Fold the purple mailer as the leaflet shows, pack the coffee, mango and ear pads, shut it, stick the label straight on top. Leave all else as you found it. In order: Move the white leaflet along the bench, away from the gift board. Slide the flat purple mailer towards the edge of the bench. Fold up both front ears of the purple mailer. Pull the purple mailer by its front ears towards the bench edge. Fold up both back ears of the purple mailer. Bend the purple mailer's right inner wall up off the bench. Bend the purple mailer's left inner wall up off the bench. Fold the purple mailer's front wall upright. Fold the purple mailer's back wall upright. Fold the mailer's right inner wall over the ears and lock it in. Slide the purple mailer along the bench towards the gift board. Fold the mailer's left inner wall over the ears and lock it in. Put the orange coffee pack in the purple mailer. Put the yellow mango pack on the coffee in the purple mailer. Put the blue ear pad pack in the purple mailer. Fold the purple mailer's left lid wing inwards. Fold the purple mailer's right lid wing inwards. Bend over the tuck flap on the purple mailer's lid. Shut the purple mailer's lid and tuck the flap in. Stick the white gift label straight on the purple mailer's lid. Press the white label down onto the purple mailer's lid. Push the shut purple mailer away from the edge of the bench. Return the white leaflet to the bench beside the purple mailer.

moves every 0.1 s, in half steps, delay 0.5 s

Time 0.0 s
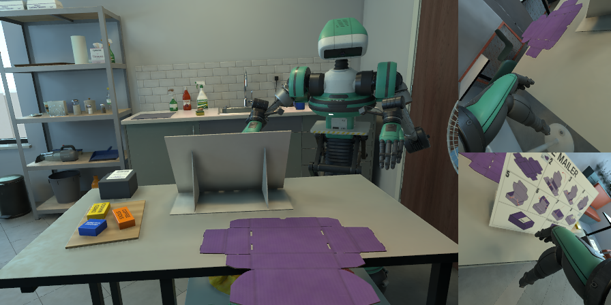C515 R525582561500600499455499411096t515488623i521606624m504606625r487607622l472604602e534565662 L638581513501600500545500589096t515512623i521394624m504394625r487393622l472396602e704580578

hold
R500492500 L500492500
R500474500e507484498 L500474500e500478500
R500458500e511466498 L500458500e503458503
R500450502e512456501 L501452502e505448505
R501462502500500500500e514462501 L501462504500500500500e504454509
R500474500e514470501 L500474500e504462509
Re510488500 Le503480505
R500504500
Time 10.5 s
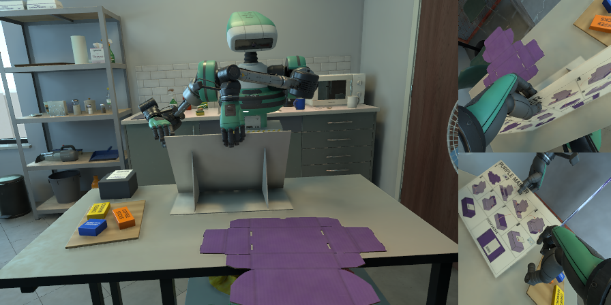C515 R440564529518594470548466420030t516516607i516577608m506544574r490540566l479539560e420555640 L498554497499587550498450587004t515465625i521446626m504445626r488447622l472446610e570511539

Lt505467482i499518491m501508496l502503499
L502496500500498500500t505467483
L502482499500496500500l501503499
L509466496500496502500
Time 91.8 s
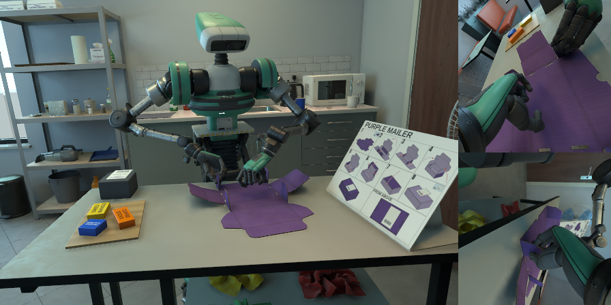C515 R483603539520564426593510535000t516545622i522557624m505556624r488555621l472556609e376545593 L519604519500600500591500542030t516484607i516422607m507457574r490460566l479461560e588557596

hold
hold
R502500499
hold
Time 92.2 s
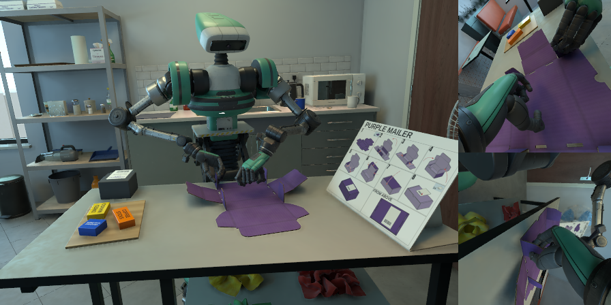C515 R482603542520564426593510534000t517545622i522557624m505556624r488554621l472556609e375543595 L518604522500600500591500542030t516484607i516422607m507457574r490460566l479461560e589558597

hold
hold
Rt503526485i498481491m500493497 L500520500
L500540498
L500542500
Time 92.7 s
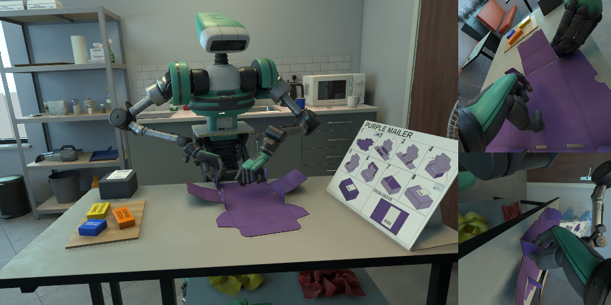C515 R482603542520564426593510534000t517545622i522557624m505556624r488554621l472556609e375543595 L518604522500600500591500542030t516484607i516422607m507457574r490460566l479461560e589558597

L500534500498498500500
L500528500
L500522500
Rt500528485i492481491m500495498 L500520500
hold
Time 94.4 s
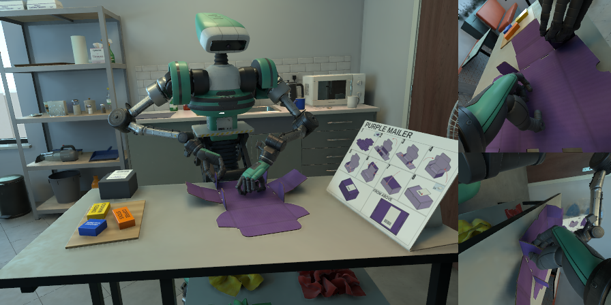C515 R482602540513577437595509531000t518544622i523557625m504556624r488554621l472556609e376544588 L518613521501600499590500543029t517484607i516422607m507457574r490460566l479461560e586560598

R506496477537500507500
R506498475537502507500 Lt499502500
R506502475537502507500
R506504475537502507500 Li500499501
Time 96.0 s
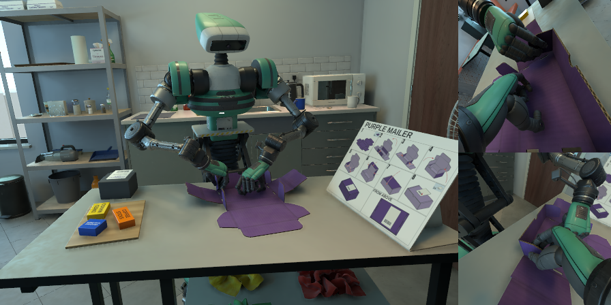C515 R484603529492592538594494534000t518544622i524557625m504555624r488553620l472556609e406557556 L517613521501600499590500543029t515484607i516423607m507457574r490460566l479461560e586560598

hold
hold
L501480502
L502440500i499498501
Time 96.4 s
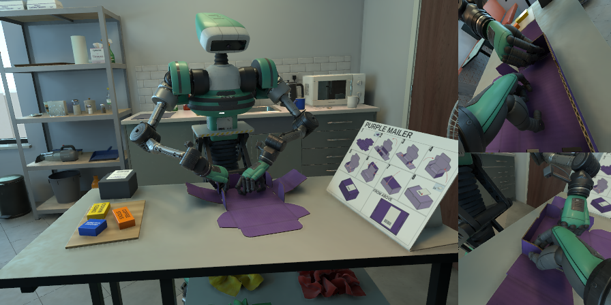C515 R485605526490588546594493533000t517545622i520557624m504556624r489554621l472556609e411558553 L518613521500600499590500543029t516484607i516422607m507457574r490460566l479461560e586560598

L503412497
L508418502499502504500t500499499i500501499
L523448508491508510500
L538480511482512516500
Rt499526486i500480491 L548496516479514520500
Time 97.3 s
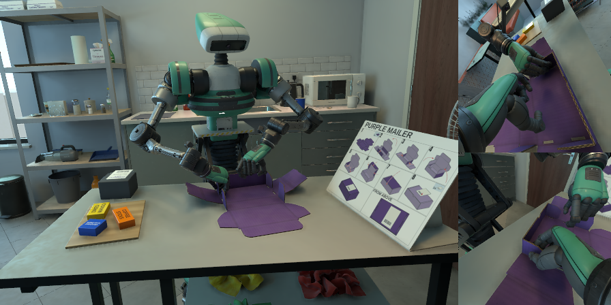C515 R485605526490588547594493533000t517545622i520557624m504556624r489554621l472556609e411558553 L520595522497600496591504540031t517485607i516421608m507457574r490460566l479461560e592555599

Rt498525486i502481491 L548500514479514520500
Ri498479490 L548500514477514519500
Ri496478489 L544500513479514518500
L527500508487510511500
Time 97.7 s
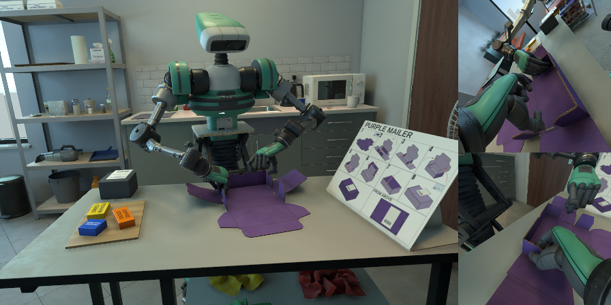C515 R485605526490588546594493533000t517545622i516557624m504556624r489554621l472556609e411558553 L529594525482596481593523527030t516484607i516422607m507457574r490460566l479461560e599554612

hold
Ri500481491
hold
hold
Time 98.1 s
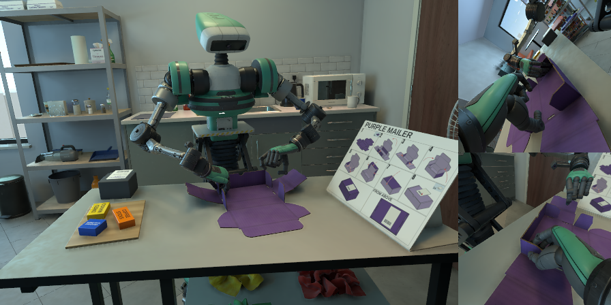C515 R485605526490588546594493533000t520544622i527556625m504556624r489554621l472556609e412558553 L539594528466588467591540512030t516484607i516422607m507457574r490460566l479461560e602553622

hold
hold
hold
Rt496525486i498480490m501493497r500496498 Lt514493503i500493504m499500505r500500501
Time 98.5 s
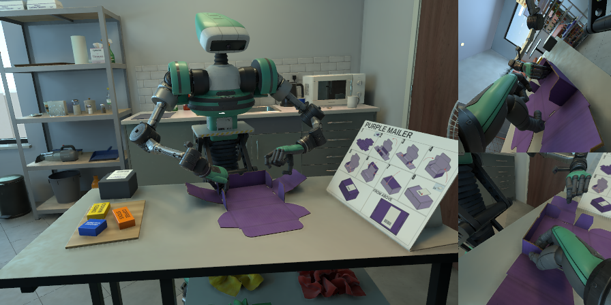C515 R485605526490588546594493533000t517545622i519557624m504556624r489554621l472556609e411558553 L542593529460584464589545506030t516484607i516422607m507457574r490460566l479461560e601554624

Lt538475502i501473508m498489531r499500517l500501506
Lt550455491i503449498m497446550r496473548l497493529
Lt538440475i509449486m498403527r493421545l487459543
Lt508439467i509467484m500405492r494403513l479424522
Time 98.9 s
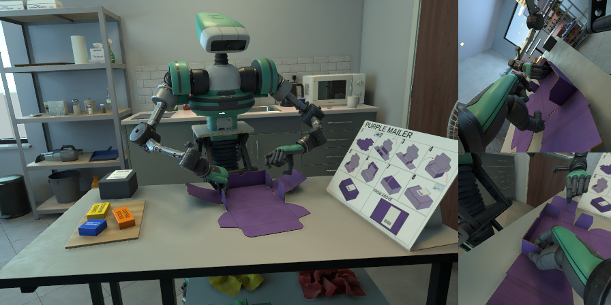C515 R485605526490588546594493533000t517545622i522557625m504556624r489554621l472556609e411558553 L542593529460584464589545506030t516484607i516422607m507457574r490460566l479461560e601554624

Lt488456474i507486489r496427482l485428495
Li503495495m501484488l495459482
Lt489491495m500496495r499490490l501490492
L500506500t494497500i501499499m500498498r500496496l500495495
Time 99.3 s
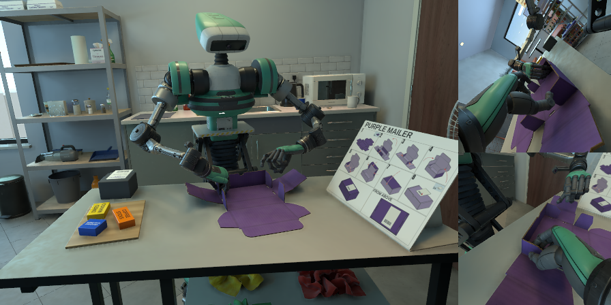C515 R485605526490588546594493533000t517545622i522557624m505556624r488554621l472556609e411558553 L542593529460584464589545506035t563452606i517380612m504425622r488448605l480458581e601554624

L498538501498498500500
L495568503499496498500e485518505
L495568503499496498500e483518502
L498548501t500500499e486514499
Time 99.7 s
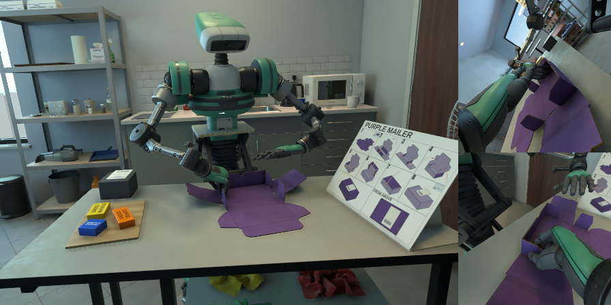C515 R485605526490588546594493533000t517545622i522557624m505556624r488554621l472556609e411558553 L542593529460584464589545506031t560398575i526357597m504348604r482358600l460381589e601554624

L500524500t501500499
L500508500t500500499
hold
hold
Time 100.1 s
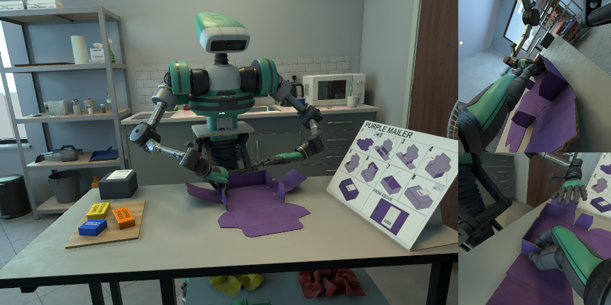C515 R485605526490588546594493533000t517545622i522557624m505556624r488554621l472556609e411558553 L542603529461584463589544507030t555396575i527356597m504346602r482355597l460377585e599556625

hold
L500504498
L501510496
L499514494
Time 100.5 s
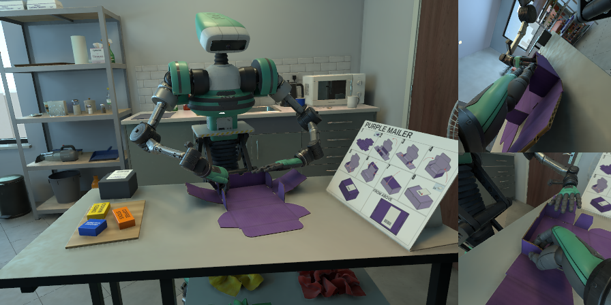C515 R485605526490588546594493533000t517545622i522557624m505556624r488554621l472556609e412558553 L542608529462584462589544507030t555396574i527356597m504346602r482355597l460377585e597558625

L499516494
Rt495525486i497479489 L501516496t501501502
L501516496
L501518496t500501504
L501520494t501503506
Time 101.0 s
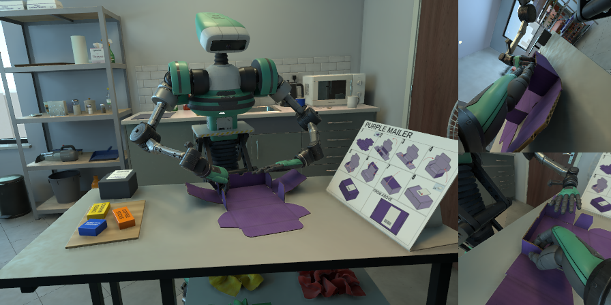C515 R485605526490588546594493533000t517545622i522557624m505556624r488554621l472556609e412558553 L542609529461584462589544507029t554395573i527356597m504346602r482355597l460377585e597558624

Lt502504507
Lt502505508
Lt502505508
Lt499504509
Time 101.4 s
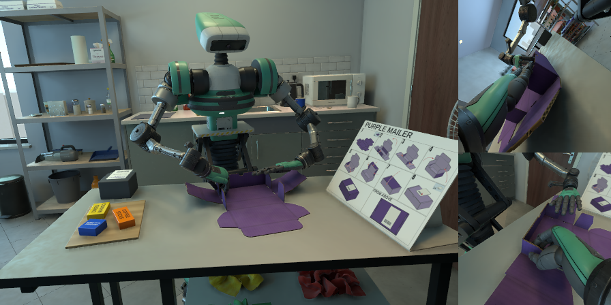C515 R485605526490588546594493533000t517544622i523557624m505556625r488554621l472556609e412558553 L542610528460584463589545508027t555394570i527356597m504346602r482355597l460377585e596559623

R500500498 Lt501506509
Lt502506509
Lt506507508
Lt507507507
Rt498521490i497482492m500494497 Lt507507506
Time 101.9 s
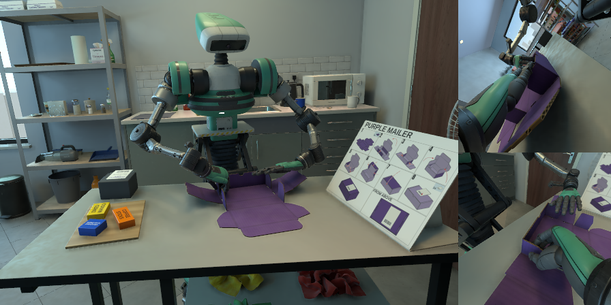C515 R485605526490588546594493533000t517544622i523557624m505556625r488554621l472556609e412558553 L542610528459584464588546507027t554394571i527356597m504346602r482355597l460377585e595559623

Rt498509496i498492497m500498499r500499499 L500522498t508507507
Rt500499500i501500500m500501500r500501500 L500526498t506507507
R501502496i503501500m500501500l500501500
Rt500499500i501502500m500502500r500502500l500503500 L501528496t507508508
Rt500498500i501502500m500502500r500503500l500504500 Lt508508508
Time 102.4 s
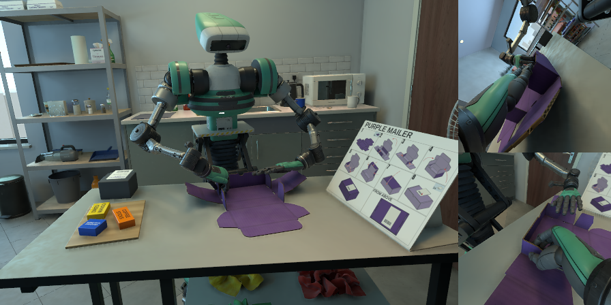C515 R485605526490588546594493533000t517544622i523556624m505556625r488554621l472556609e412558553 L542610528459584464588546508028t552394573i527356597m504346602r482355597l460377585e595559622

Rt499495500i501504500m500504500r500505500l500506500 Lt508508509
Rt499487501i500509500m500508500r500510500l500508500 Lt508509510
Rt498488501m499508500r500509501l500508500 Lt507509510
Rt499491501i499504500l500506500 Lt509510509
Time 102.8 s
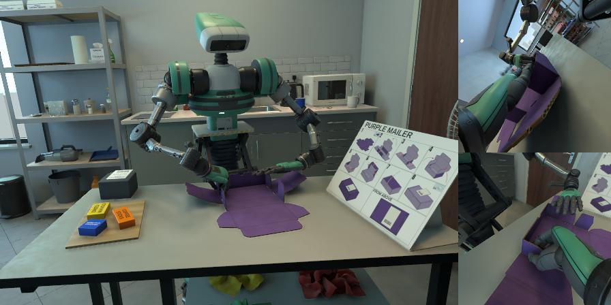C515 R485605526490588546594493533000t517542623i522558625m505557625r488555621l472556609e412558553 L542610528459584464588546508027t551394572i527356597m504346602r482355597l460377585e595560622

Ri499500501 L503528497t510511509
Rt500498501 Lt510511509
Rr499501500 Lt508510509
Lt509510509
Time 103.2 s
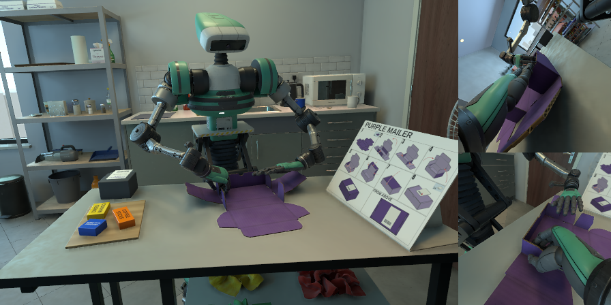C515 R485605526490588546594494533011t517536623i523563625m505562625r488561621l472563609e412558553 L542610528459584465588547508028t554394572i527356597m504346602r482355597l460377585e595560622

Rt500499500 Lt510510509
R500502498 Lt511511509
R500500500 L502530500t509510509
R500466500 Lt507510509
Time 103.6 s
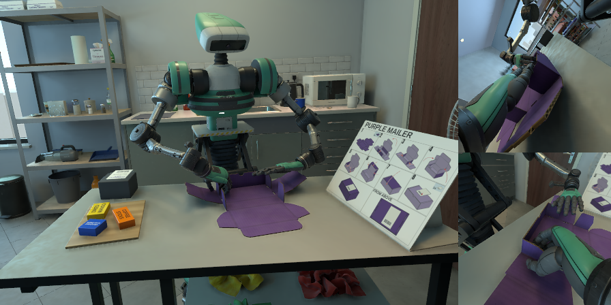C515 R485605526490588546594493533025t515527624i521567626m504567625r488567622l472569609e412558553 L542610527459584465588547509029t554395573i527356597m504346602r482355597l460377585e595560622

R503426497t500499500i500501500m500501501r500501500l500501500 Lt506509509
R511414472 Lt506510510
R521428439
R526458418498500500500 Lt506509509
R524490409494502501500
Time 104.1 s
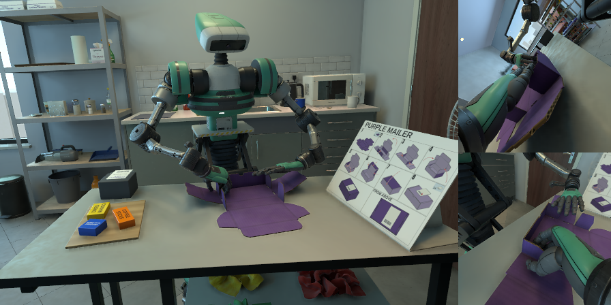C515 R484605526490588546594494533026t515526624i521567626m504567625r487568622l472569609e411558553 L542610527459584465588547509029t555396573i527356597m504346602r482355597l460377585e595560622

R523514405490502500500 Lt506508509
R521526404486500499500 Lt505508509
R513522435 Lt503507509
R507512473 L502528499t503508509
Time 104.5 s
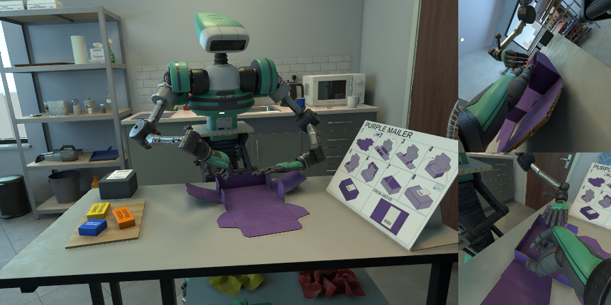C515 R487588518490589545594493533028t515525624i521568626m504568626r487569622l472570609e413554548 L542610527459584465588547509030t553396574i527356597m504346602r482355597l460377585e595560622

Lt503508509
hold
R501502496 Lt503507509
hold
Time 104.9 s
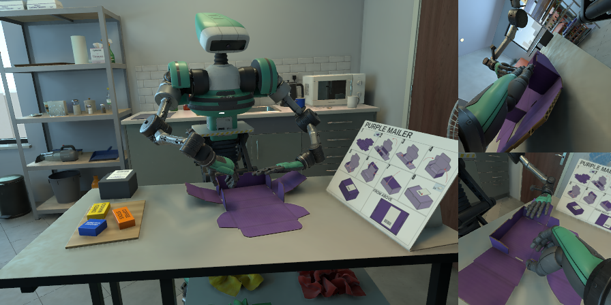C515 R492591499491592539594495533028t515525624i521568626m504568626r487569622l472570609e427548538 L542610528459584465588547509029t553395574i527356597m504346602r482355597l460377585e595560622

Lt502506508
hold
R501504496 Lt503507508
R502506492 Lt503507508
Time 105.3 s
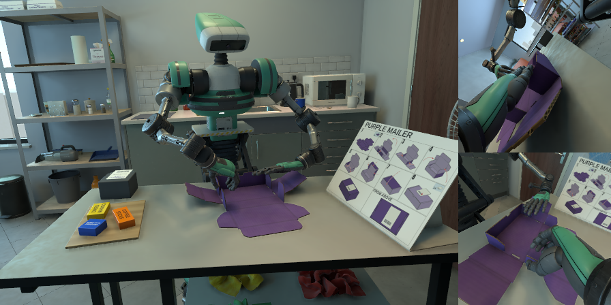C515 R492591498491592538594496533028t515525624i521568626m504568626r487569622l472570609e430547537 L542610528459584465588547508029t551395575i527356597m504346602r482355597l460377585e595560622

Lt503506508
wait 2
R502520490504502501500t500501500i500499500m500499500r500497500l500498500 Lt504508508
R504540482508502502500t500507499i500496499m500497499r500493500l500494500 Lt504508508
R503548480508500502500t500503500i500497500r500498500l500498500 Lt507508508
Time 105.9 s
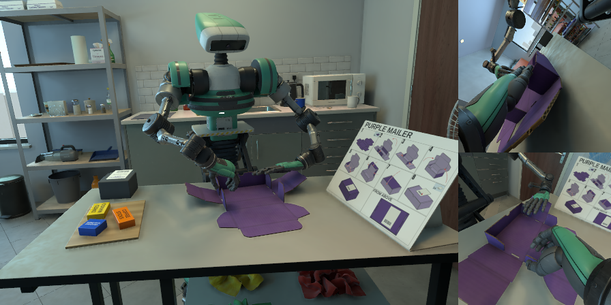C515 R492592497491592538594496533028t515525624i521568626m504568626r487569622l472570609e430546537 L542610528459584464588547508029t550395575i527356597m504346602r482355597l460377585e595560622

R502542482508500502500t500504500i500495500m500494500r500494500l500495500 Lt507508508
R503524488t500503500i500496500r500494500l500495500
Rt500504500i500495500m500495500l501495500
R500504498500500502500t500504500i500495500m500494500r500494500l501494500 Lt505507508
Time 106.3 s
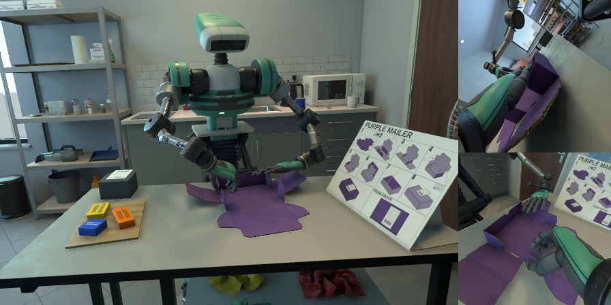C515 R492594496491591540595496532027t515526624i521567626m504568626r487567622l472569609e432546537 L542610528459584464588547508028t549394574i527356597m504346602r482355597l460377585e595560622

Rt500504500i500495500m500495500r500494500l500495500 Lt504507508
Rt500504500i500494500m500495500r500494500l500495500
R501502496t500504500i500495500m500494500r501496499l500495500 Lt504506508
R500502498494500499500t500504500i500494500m500495500 Lt504506507
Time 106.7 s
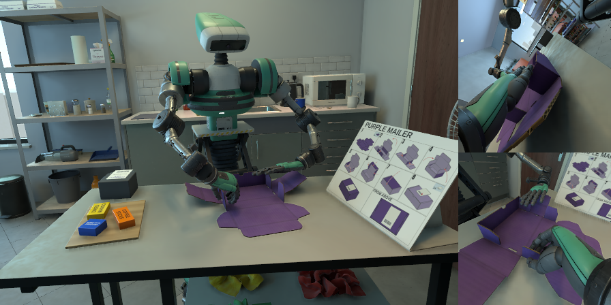C515 R493601494490589544595495532016t515531624i521562625m504562626r487560622l472562609e441543534 L542610528459584464588547508029t551395574i527356597m504346602r482355597l460377585e595560622

R500500500484500496500t499504500m500496500r500499500 Lt503506507
R497500503475500494500t501511496i499494497m500497498r500496500l500496500 Lt502506508
R499500506469500493500t503525489i498487494m501494496l500496500 Lt504507509
R497500512467500492500t505536480i498481490m501491494r501494498e425524531
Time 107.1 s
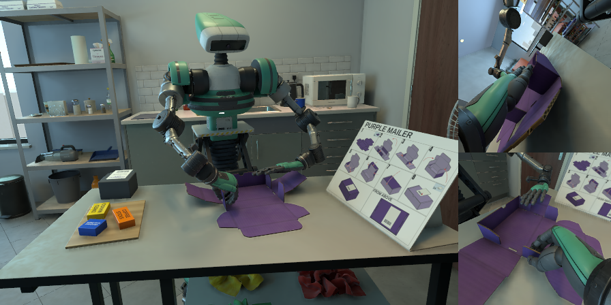C515 R493601494489589544595496532004t515536624i521555626m504555626r487553622l472556609e441543534 L542610528459584464588547508028t550395574i527356597m504346602r482355597l460377585e595560622

R496498516465500492500t505534481i499480490r501494497 L501528496
R495498519465500492500i499479490m500489495r501493496
R495500519465500492500t504533482i499478489m500489494
R495502519465500492500 Lt505508509
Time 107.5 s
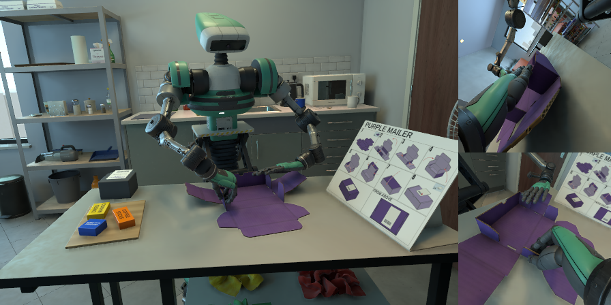C515 R492601494492595530594497533000t515538624i521552626m504552626r487550622l472551610e433547537 L542610528459584464588547508028t550394573i527356597m504346602r482355597l460377585e595560622

R495504521465500492500
R497506522465498494500
R497508522465498494500
R495510521465500492500 L503528497
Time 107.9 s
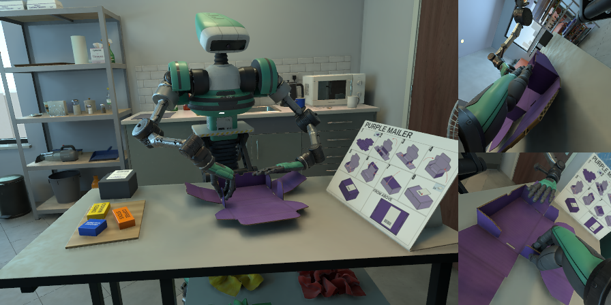C515 R492600497499600504594500533000t515541623i520553626m503551625r487550622l472549609e417552545 L542610528459584464588547508027t549394574i527356597m504346602r482355597l460377585e595560622

R492514523465500492500
R494518523465500494500
R494520523466500494500
R492524523469500493500
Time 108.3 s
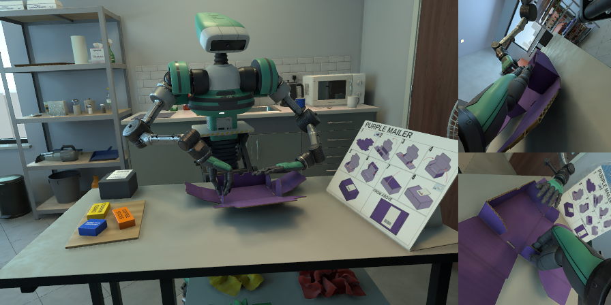C515 R491599500505597477594503533000t515540623i520553626m501551625r487549622l472549609e405554553 L542610528459584464588547508028t549394574i527356597m504346602r482355597l460377585e595560622

R491528522473500493500
R489532522476500496500
R487536520482500498500r501496498
R488538516488500499500
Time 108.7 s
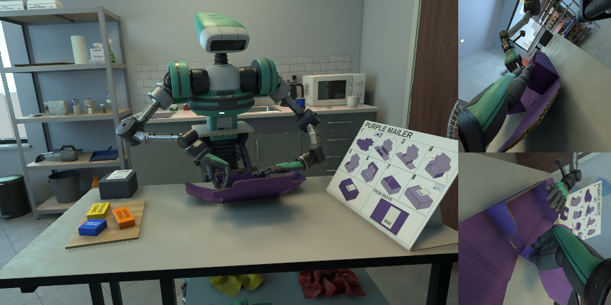C515 R490599504511587452595505531000t514540623i520553626m501551625r487549621l472549609e395553562 L542610528459584464588547508028t549394574i527356597m504346602r482355597l460377585e595560622

R491540512496500501500i499479490m503491496
R492540508501502502500
R493540504503502503500 Lt506507508
hold
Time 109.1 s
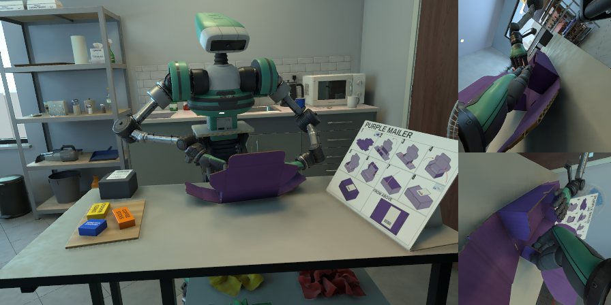C515 R489600509516573434595507530000t514540623i520553626m501551624r487549621l472549609e388552571 L542610528459584464588547508028t549394574i527356597m504346602r482355597l460377585e595560622

hold
hold
R491526494
R488528499
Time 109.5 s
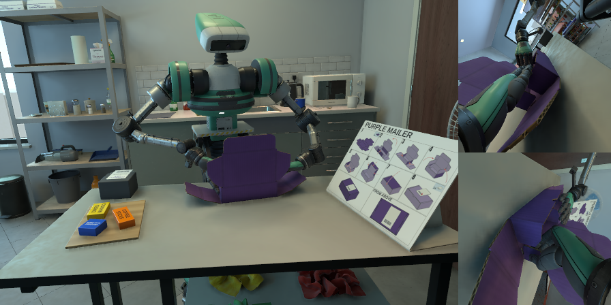C515 R488603512517569429595507530000t514541623i521553626m503551625r487549621l472549609e385552576 L542610528459584464588547508028t549394574i527356597m504346602r482355597l460377585e595560622

R490528500 Lt507508507
hold
Lt509509508
Lt509508508
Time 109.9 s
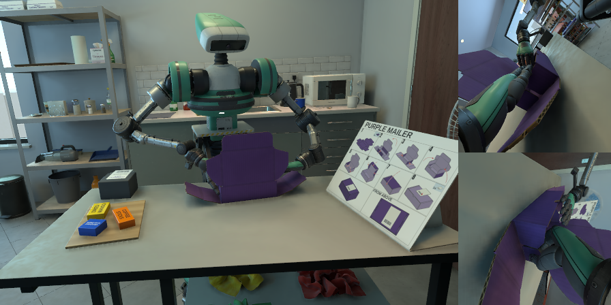C515 R488604513517568429595507530000t514541623i521553626m503551625r487549621l472549609e385552577 L542610528459584464588547508028t549394575i527356597m504346602r482355597l460377585e595560622

Lt508508508
hold
L502530499497500495500
L500534502509500496500t507508508
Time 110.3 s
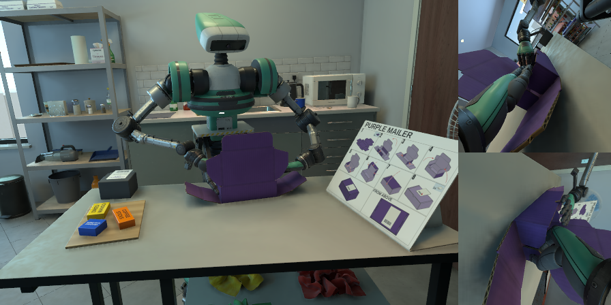C515 R487604513518568429595507531000t513541623i521553626m503551625r487550621l472549609e385552578 L542610528459584464588547508028t549394574i527356597m504346602r482355597l460377585e595560622

L499536506523500499500
L498538510529500501500
L497536512533500502500t505507507
L495534511533500502500t504506507
L495532511531500501500
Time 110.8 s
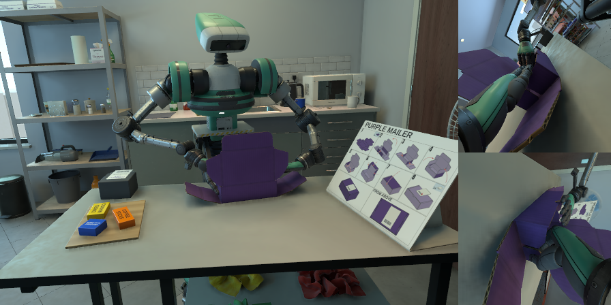C515 R487604513518568429595507531000t513541623i521553626m503551625r487550621l472549609e385552578 L542610528458584466588547509028t549394574i527356597m504346602r482355597l460377585e595560622

L498528510519500498500t503505506
L497526505
L497528503
L499530504t500503505l500502503
